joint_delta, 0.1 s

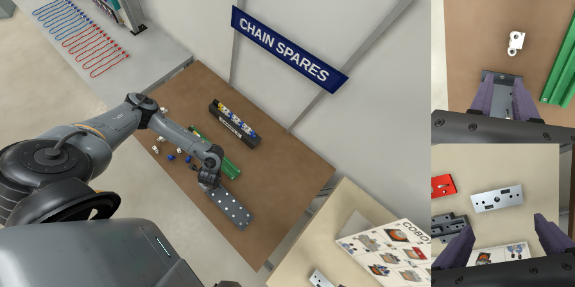R joints -59 124 0 107 -26 2 127, 340 -486 187, 0 0 -100, 0 100 0, 94. L joints 40 38 -89 106 -68 -45 60, 264 149 74, 0 0 -100, 100 2 0, 30. Torso joints 674. Base. Head 47 69. Camera 198 41 921, 25 26 -93, 73 -68 0

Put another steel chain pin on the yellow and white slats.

R499500501500501500500500 L485445494489472470552500 B500500500
